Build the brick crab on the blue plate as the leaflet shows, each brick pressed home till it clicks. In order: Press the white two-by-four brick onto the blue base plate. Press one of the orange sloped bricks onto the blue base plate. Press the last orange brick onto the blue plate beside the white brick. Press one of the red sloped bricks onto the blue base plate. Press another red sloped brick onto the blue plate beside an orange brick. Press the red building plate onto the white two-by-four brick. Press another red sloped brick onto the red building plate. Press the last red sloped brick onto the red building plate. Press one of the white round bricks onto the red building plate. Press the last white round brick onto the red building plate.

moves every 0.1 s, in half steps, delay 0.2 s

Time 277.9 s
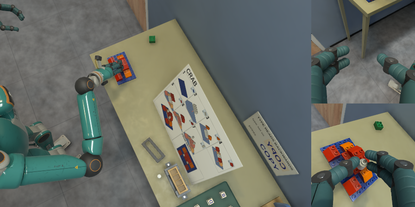C572 R459761383541559570590460481009t500486645i512511646m488513647e440744271 L342745430575564485480500402045t500532645i512469646m488469647e241731398

hold
Rt500504499i500499500m500493498
Rt500503499i500501501m500494498
Ri500502501
R500502500500504500500t500502499i500503501m500495498
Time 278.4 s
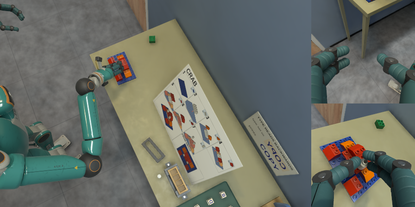C572 R459762383541559570590460481006t500487645i512508645m488513647e440745270 L342745430575564485480500402045t500532645i512469646m488469647e241731398

R500508500500510500500t500501500
R500512502500514502500m500496499e490510514
R500512502500516502500e488510518
R500510502500518500500i500501500e486514518
R498512502500518500500m500497499
